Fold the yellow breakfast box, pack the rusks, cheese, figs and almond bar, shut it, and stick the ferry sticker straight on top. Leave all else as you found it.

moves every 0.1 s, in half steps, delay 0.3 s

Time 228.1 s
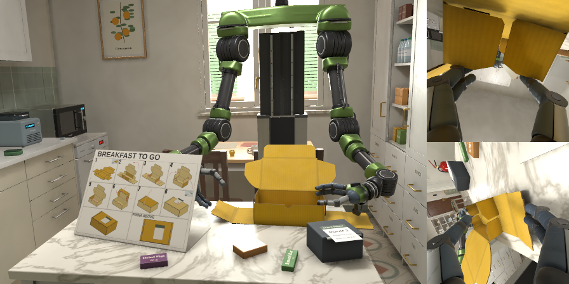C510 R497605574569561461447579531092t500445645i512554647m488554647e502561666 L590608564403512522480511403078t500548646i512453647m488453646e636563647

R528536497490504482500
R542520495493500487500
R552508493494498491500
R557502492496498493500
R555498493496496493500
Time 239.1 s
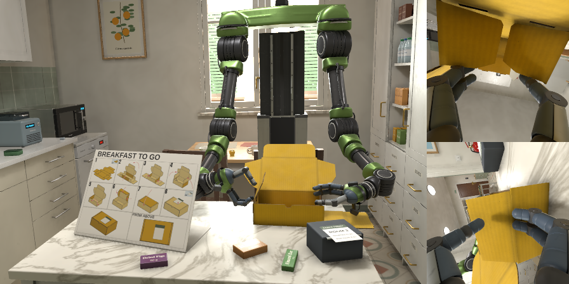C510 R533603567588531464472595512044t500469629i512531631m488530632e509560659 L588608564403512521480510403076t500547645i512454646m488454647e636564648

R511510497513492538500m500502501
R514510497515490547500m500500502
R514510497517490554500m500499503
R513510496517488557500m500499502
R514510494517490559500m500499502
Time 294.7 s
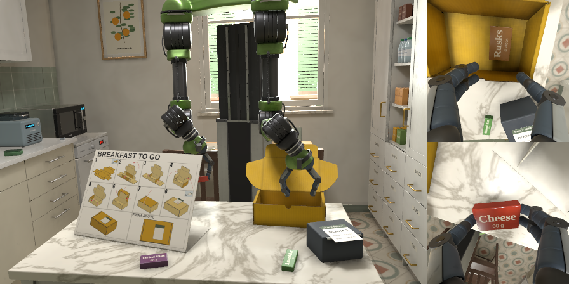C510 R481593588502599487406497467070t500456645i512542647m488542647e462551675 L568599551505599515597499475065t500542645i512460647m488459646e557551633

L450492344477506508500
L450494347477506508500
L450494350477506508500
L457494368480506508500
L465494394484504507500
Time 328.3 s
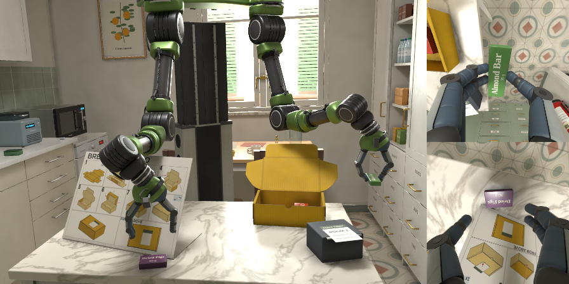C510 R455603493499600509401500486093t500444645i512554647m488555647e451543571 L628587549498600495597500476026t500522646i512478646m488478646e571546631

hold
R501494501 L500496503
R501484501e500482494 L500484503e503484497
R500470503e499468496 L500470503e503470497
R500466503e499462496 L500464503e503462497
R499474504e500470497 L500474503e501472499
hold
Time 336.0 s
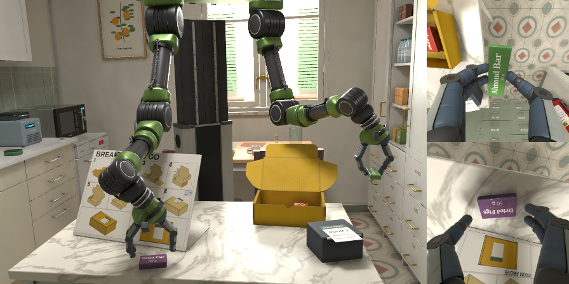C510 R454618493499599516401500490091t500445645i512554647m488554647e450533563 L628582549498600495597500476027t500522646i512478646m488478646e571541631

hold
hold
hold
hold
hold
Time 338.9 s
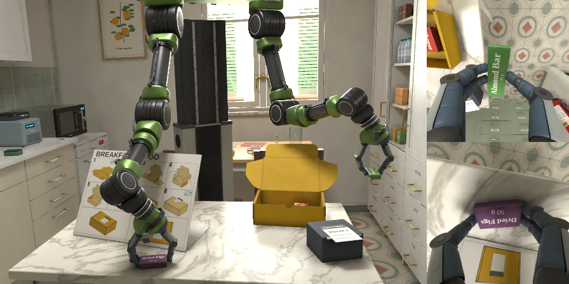C510 R454624493498599515401500490070t500457645i512544647m488544647e449531560 L628582549498600495597500476026t500521645i512477646m488477646e571541631

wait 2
Lt500487496i500512497
R500494503
R500478503
R500454503
R500420503
R501390501
R510364496497498500500
R523350486492494500500
R552352473483486497500
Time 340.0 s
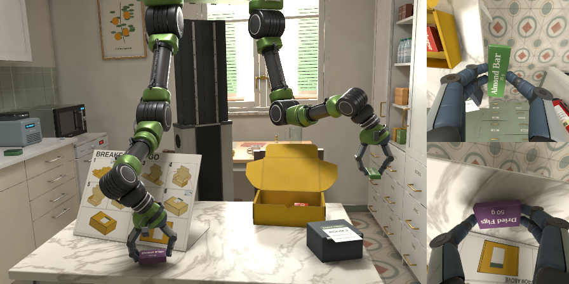C510 R454618493499599515401500490070t500457645i512544647m488544647e450533564 L628582549498600495597500476026t500521645i512477646m488477646e571541631

R582368469479478496500
R620404479479470496500
R649438497482462496500
R664468518486458494500
R667484532489456494500
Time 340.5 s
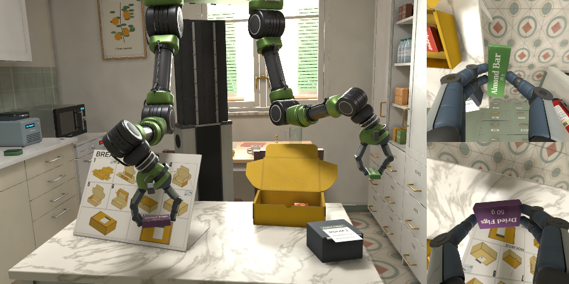C510 R461591489499600507401500484070t500457645i512544647m488544647e453536569 L628582549499600495597500476026t500521645i512477646m488477646e571541631

R661500555493456496500
R652512577496456496500
R644520594499454499500
R638524603500454500500
R634528607503454500500
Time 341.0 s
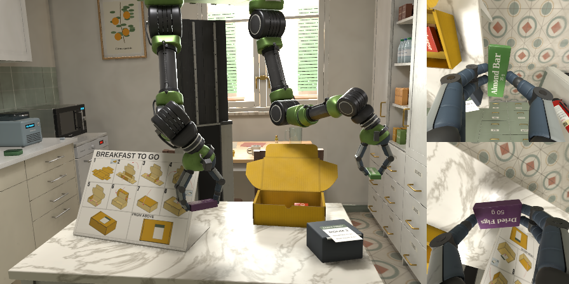C510 R493583491501600497410499456070t500457645i512544647m488544647e463537571 L628582549499600495597500476026t500521645i512477646m488477646e571541631

R631530610503456500500
R622532618504456501500
R612532628504456504500
R602532638506456506500
R595532642507456507500
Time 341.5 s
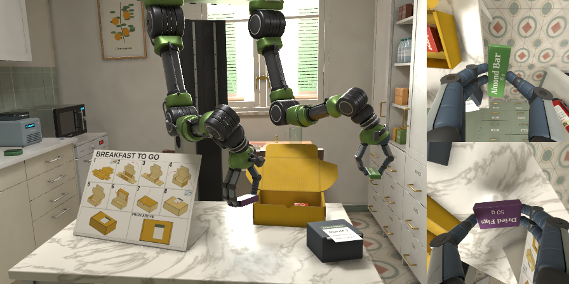C510 R522588511502600497429499430070t500457645i512544647m488544647e472539579 L628582549498600495597500476026t500521645i512477646m488477646e571541631

R587532648507458510500
R580530652507460510500
R564526656507462513500
R546522654507466516500
R528516633507472516500
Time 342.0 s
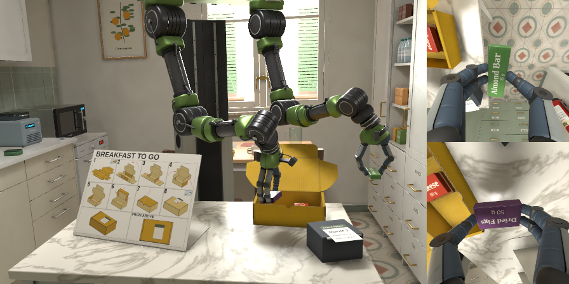C510 R544595538497600501454499411070t500457645i512544647m488544647e479540587 L628582549498600495597500476026t500521645i512477646m488477646e571541631

R516510605506478511500
R507504564504488507500
hold
hold
hold
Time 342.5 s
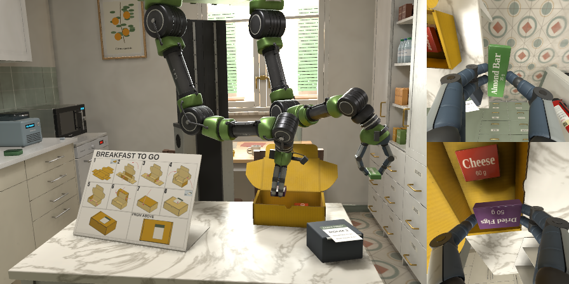C510 R554600567486599503475499403070t500457645i512544647m488544647e483541594 L628582549498600495597500476026t500521645i512477646m488477646e571541631

R499498501
hold
hold
hold
R496498501
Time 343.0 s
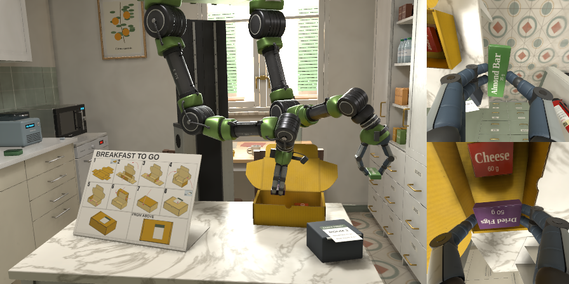C510 R554600571485599504478500403070t500457645i512544647m488544647e484541595 L628582549498600495597500476026t500521645i512477646m488477646e571541631

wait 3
R499516501
R499536501
R499552501
R499560501
R499562501
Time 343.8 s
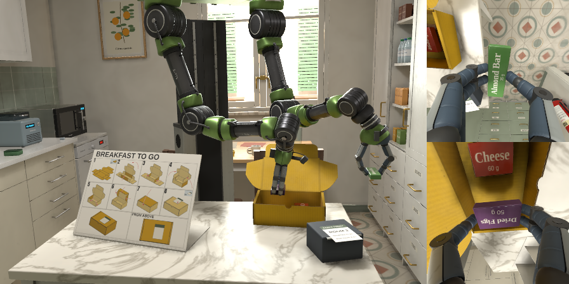C510 R554600571485599504478500403070t500457645i512544647m488544647e483541595 L628582549498600495597500476026t500521645i512477646m488477646e571541631

R499560501
R497554500
R496548501
R496542501
R497536503
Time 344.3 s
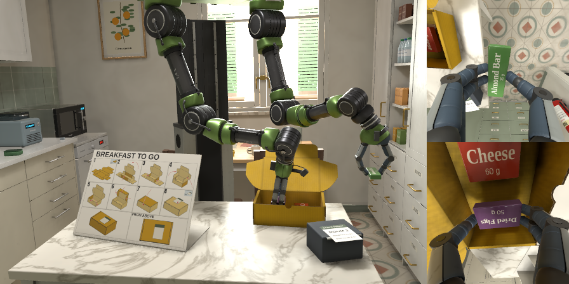C510 R554612571484599504478500403070t500457645i512544647m488544647e485540594 L628582549498600495597500476026t500521645i512477646m488477646e571541631

R499528501
R499522501
R499514501
hold
hold
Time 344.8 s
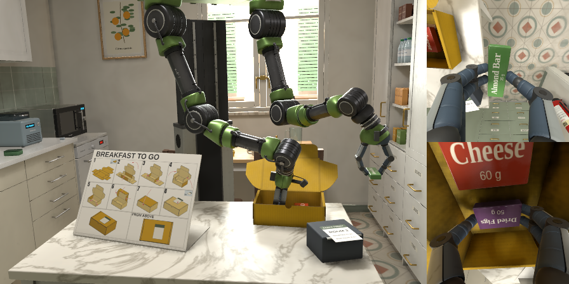C510 R554621571484599504478500403070t500457645i512544647m488544647e487539593 L628582549498600495597500476026t500521645i512477646m488477646e571541631

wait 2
Rt500508500i500493500m500493500
Rt500501500i500500501m500500501
Rt500498500i500502500m500502500
Rt500497500i500502500m500502500 Lt500488496i500512495
Rt500496500i500503500m500503500
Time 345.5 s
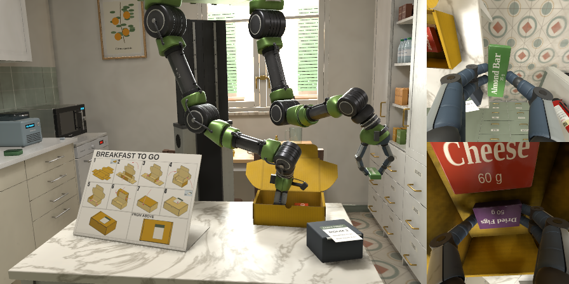C510 R554623571485599503478500403071t500457645i512544647m488544647e488539593 L628582549498600495597500476026t500521645i512477646m488477646e571541631

Rt500495500i500504500m500504500
Ri500502500m500502500
hold
hold
hold
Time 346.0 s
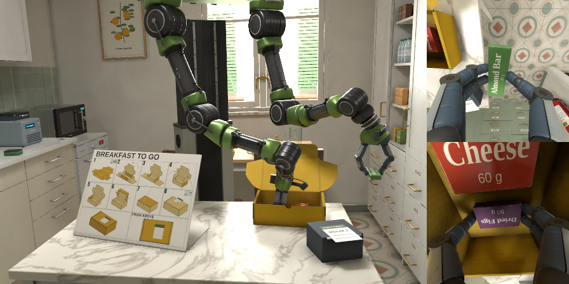C510 R554623571485599503478500403080t500452645i512549647m488549647e488539593 L628582549498600495597500476026t500521645i512478645m488478646e571541631

R497490500
R497472500
R499448501
R499422501
R496396501499504499500
R486372500499510499500
R467358498497528494500
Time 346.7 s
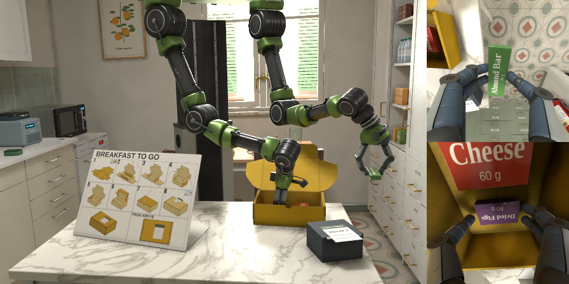C510 R554620571485599503478500403082t500450645i512549647m488549647e486540593 L628582549498600495597500476026t500522645i512478645m488478646e571541631

R445354495494550489500
R427358491493570484500 L486500506
R414360484493586482500 L466504511500500500500
R411362473494594477500 L432514519500500503500t500487496i500511497
R411364461499600473500 L398522531501500504500
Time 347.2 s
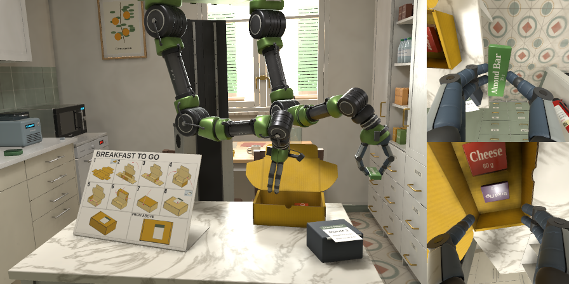C510 R551595571489599503465499406082t500450645i512549647m488549647e477543598 L628582549498600495597501476026t500522645i512478645m488478646e571541631

R415368446500600469500 L370530539503500506500
R418374432503602463500 L351534546503500506500
R423386419504598462500 L344538547
R427400409506590460500 L341538550
R435418412504576465500 L341538550501498501500
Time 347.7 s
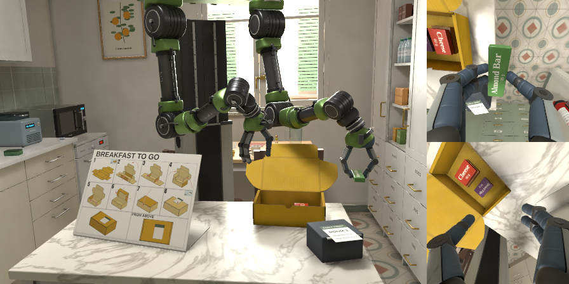C510 R534567564507600502416507446082t500450645i512549647m488549647e458546610 L614586553497600496597502476027t500522645i512478646m488478646e565543638

R448438425502560470500 L341538550500498500500
R465460447500540480500 L343538549500498497500
R482480470500522489500 L346538549499498496500
L364532545
L391526538497500497500
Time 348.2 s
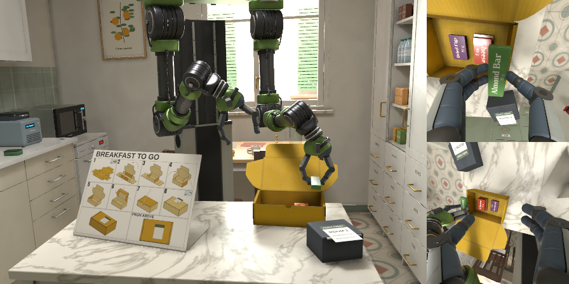C510 R520547547532594494405532502082t500450645i512549647m488549647e454545617 L581593563496600496597503477027t500522645i512478646m488478646e557546654

R499498501 L426518525499500499500
L459510513
L483504506
hold
hold
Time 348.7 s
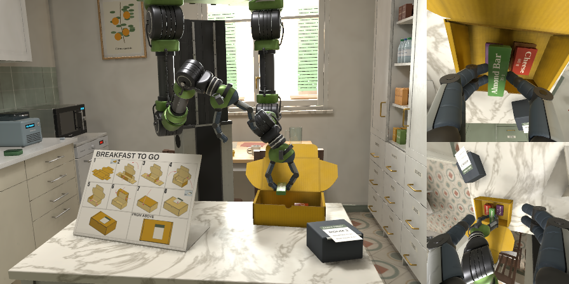C510 R518545543536593491408537511082t500450645i512549647m488549647e454545618 L556600571499600495597499478027t500522645i512478646m488478646e558546662

hold
L500498503
hold
hold
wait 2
Rt500498501i500501500m500501500
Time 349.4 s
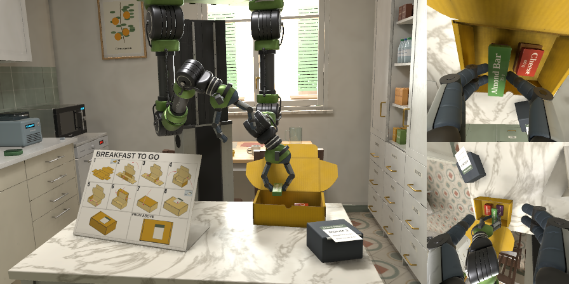C510 R518545543536593490408537511082t500450645i512549647m488549647e454545618 L554600572499600495597500478027t500522645i512478646m488478646e558546662

Rt500492502i500507501m500507501
Rt500486502i500515501m500515501
Rt500481500i500518500m500518500
Rt500482499i500518499m500518499
Rt500489498i500512498
hold
Rt500499499
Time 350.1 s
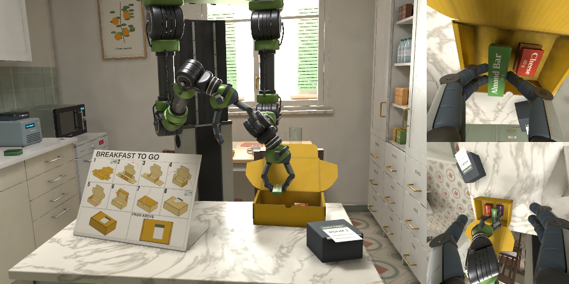C510 R518545543536593490408537511115t500433647i512565648m488565648e454545618 L554600572499600495597500478027t500522645i512478646m488478646e558546662

hold
Rt500508500i500491500m500492500 L500508503
Rt500512500i500487500m500488500 L499524504500502500500
Rt500512500i500488500 L497542503
Rt500511500i500489500m500490499 L499552501
Rt500511500i500488500m500490499 L499556501
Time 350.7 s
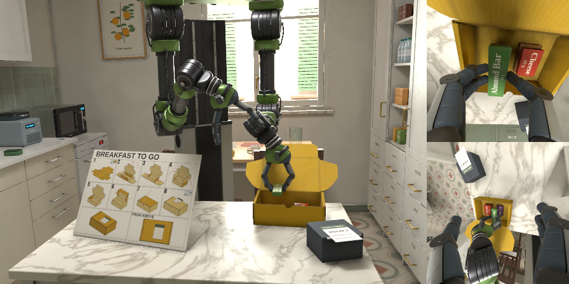C510 R518545543536593490408537511126t500427646i512572647m488572647e454545618 L554601572499600495598500478027t500522645i512478646m488478646e558546662

Rt500511500i500488500m500489500 L500554503
Rt500511500i500489500m500488500 L500548503m500513495
Rt500511497i500488495m500488497 L500540503
Rt500511492i500488490m500488493 L499532501
Rt500512487i500487485m500487487 L499526501
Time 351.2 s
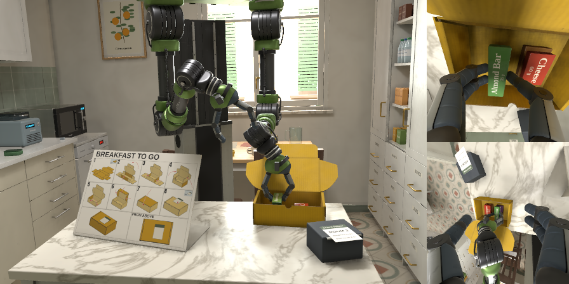C510 R518545543536593490408537511090t500446646i512552647m488554647e454545618 L553611572499600495597500477027t500522645i512478646m488478646e558546662

Rt500507494i500499500m500497498 L499520501
Rt500506499i500498501m500496499
Rt500504494i500498495m500497493
Rt500503498i500496496m500497497
Rt500506498i500495497m500496499 L500498503
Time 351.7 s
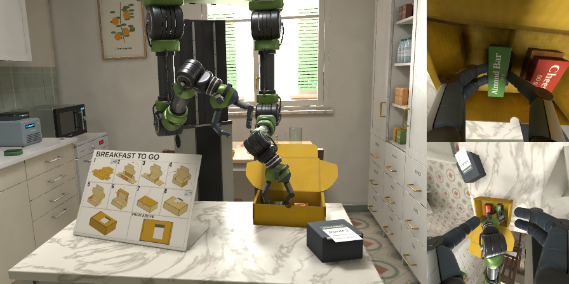C510 R518545543536593490408537511054t500463635i512534636m488535637e454545618 L553618572499600495597500477026t500522645i512478646m488478646e558546661

Rt500499499i500502500m500502500
Rt500502498i500499499m500498498 Lt500490497i500508498m500509497
Rt500496500i500503500m500503500 Lt500497499i500503499m500503499
Rt500502499i500498499m500498500 Lt500501500i500499500m500499500
Rt500499497i500500497m500500496 Lt500502500i500498500m500498500
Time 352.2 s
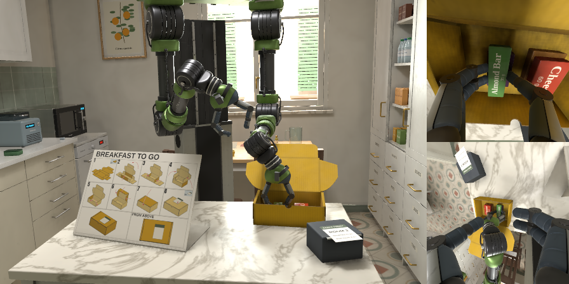C510 R518545543536593490408537511047t500468633i512532634m488532635e454545618 L553618572499600495597500477026t500522645i512478646m488478646e558546661

Rt500502499i500499500m500499499 Lt500503500i500497500m500497500
Rt500505498i500496499m500496499 Lt500504500i500496500m500496500
Rt500500499i500500499m500501500 Lt500508500i500493500m500493500
Rt500497499i500501498m500501498 Li500495501m500495501
Lt500504500
Rm500501498
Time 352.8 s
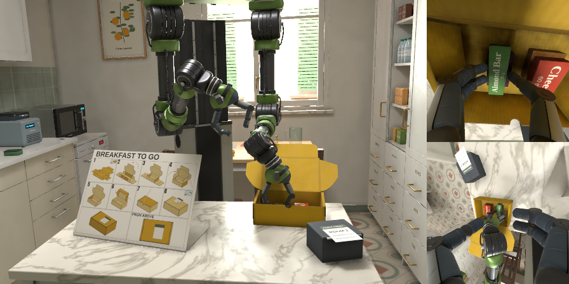C510 R518545543536593490408537511042t500471630i512530633m488530633e454545618 L553618572499600495597500477035t500527646i512474646m488474646e558546661

Lm500499500
hold
L500496503
L500482503
L500466503
L499446501
L499428501
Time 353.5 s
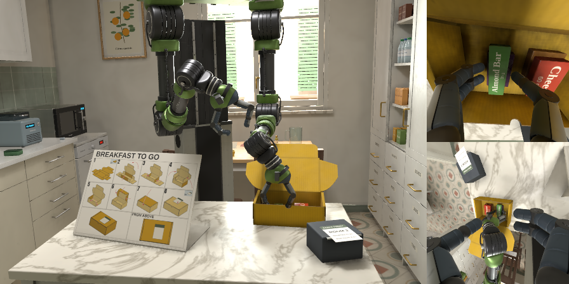C510 R518545543536593490408537511048t500467630i512532631m488532631e454545618 L553618572499600495597500477045t500532646i512469647m488469647e558546661

L499412501
L500402503
L500410503
L500426503
L500454503
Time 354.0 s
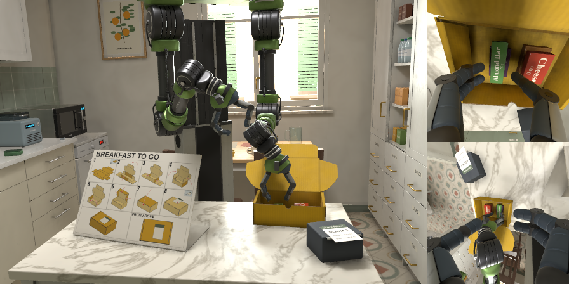C510 R518545543536593490408537511048t500467630i512532631m488532631e454545618 L553607572499600495597500477045t500532646i512469647m488469647e558546662

hold
hold
L500496500
hold
hold
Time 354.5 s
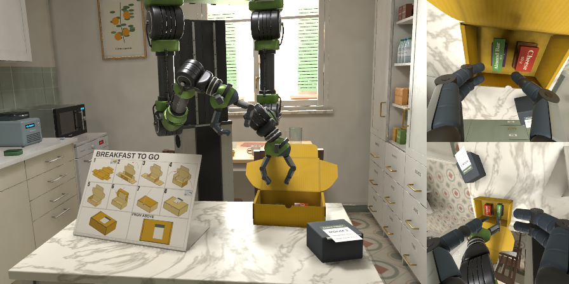C510 R518545543536593490408537511048t500467630i512532631m488532631e454545618 L553594572499600495597500477045t500532646i512469647m488469647e558546662

Lt500503501i500498501m500498501
Lt500513503i500487503m500488503
Lt500528503i500472503m500475503
Lt500536500i500467500m500464500
Li500470497m500472498
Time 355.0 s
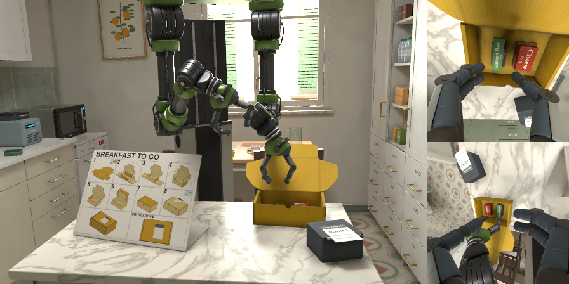C510 R518545543536593490408537511048t500467630i512532631m488532631e454545618 L554593572499600495597500477048t500533646i512468647m488468647e558546662

Lt500518496i500481496m500480496
hold
hold
hold
L499492493491490508500t500492500i500508500m500508500
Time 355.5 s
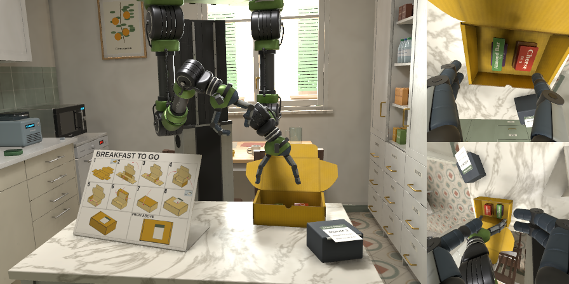C510 R518545543536593490408537511048t500467630i512532631m488532631e454545618 L554593572499600495597500477126t500572646i512428647m488429648e558546662

L497486480482474515500t500488500i500512500m500512500
L496474459467454530500t500488500i500512500m500512500
L495466443456436541500t500489500i500511500m500511500
L498456432449420551500t500489500i500511500m500511500
L502450431445412555500t500489500i500511500m500511500
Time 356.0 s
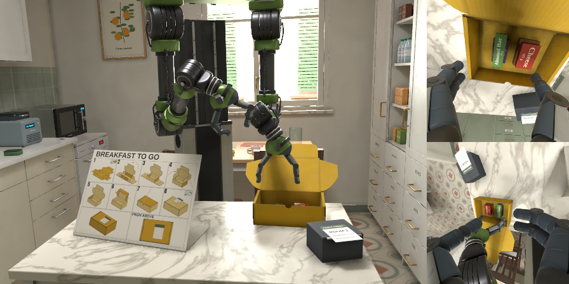C510 R518545543536593490408537511048t500467630i512532631m488532631e454545618 L553592570494599489599504485112t500565646i512436647m488436647e558546662

L513444434446408556500t500489500i500511500m500511500
L524440439449406556500t500489496i500511496m500511496
L536436445453404558500t500489492i500511492m500511492
L544432451456402561500t500487486i500513486m500513486
L551432461459402561500t500493496i500503500m500503500
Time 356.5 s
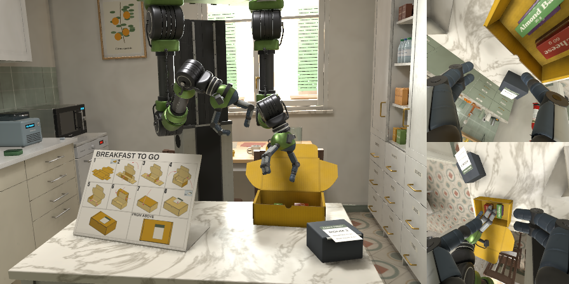C510 R518545543536593490408537511048t500467630i512532631m488532631e454545618 L553583555480582447585542532080t500549646i512452647m488452647e557546663

L558436471463402562500t500489498i500507499m500507499
L565440483467402563500t500497496i500502496m500502496
L567442493470402566500t500492496i500508495m500508495
L568446503473402569500t500487493i500510495m500511495
L565452512477402571500t500502499i500498500m500498500
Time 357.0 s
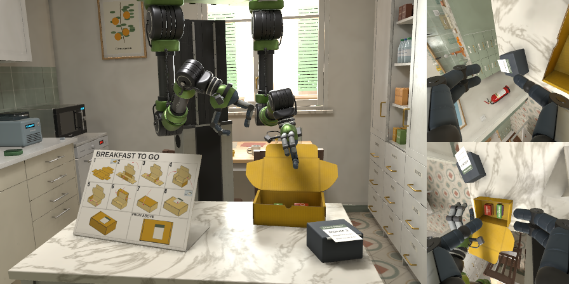C510 R518545543536593490408537511048t500467630i512532631m488532631e454545618 L563569544499556417525580554050t500533637i512466640m488466640e557546665

L561460522481404572500t500497494i500504494m500504494
L556466529484406575500t500509499i500495497m500495497
L548472537488408579500
L539476543490408581500i500495500m500495500
L527480547494412585500
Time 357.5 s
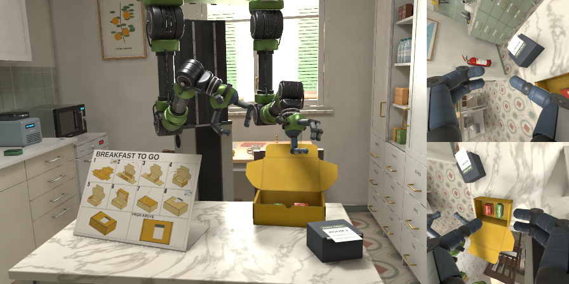C510 R518545543536593490408537511048t500467630i512532631m488532631e454545618 L578559545532550419451582531037t500527629i512473632m488473632e556546665

L515482550498414586500
L500480551501418589500
L488478551504420592500
L474472551507424595500
L464468549507428598500
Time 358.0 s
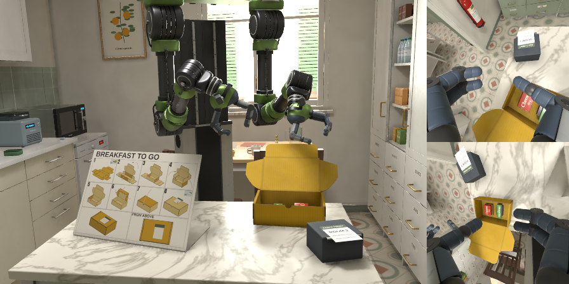C510 R518545543536593490408537511048t500467630i512532631m488532631e454545618 L585555554542570442410538481048t500533630i512468631m488468631e555546665

L454462548509434598500
L449460545509440595500
L453464538509452581500
L462470529508464562500
L476482518504478538500
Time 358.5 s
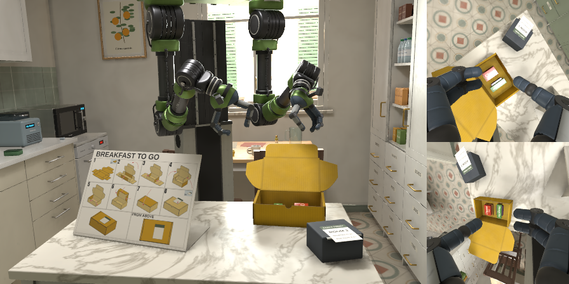C510 R518545543536593490408537511048t500467630i512532631m488532631e454545618 L578549565511592462426481435048t500533630i512468631m488468631e554546665

hold
L494496503501496507500
L497498503
hold
hold
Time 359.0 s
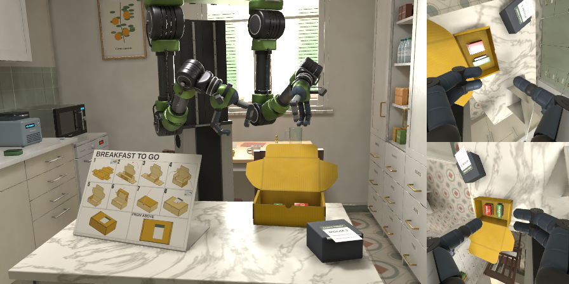C510 R518545543536593490408537511048t500467630i512532631m488532631e454545618 L572545569486593465451463421048t500533630i512468631m488468631e552545666

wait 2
B498504496
B495512490
B491520482
B488528475
B485536468
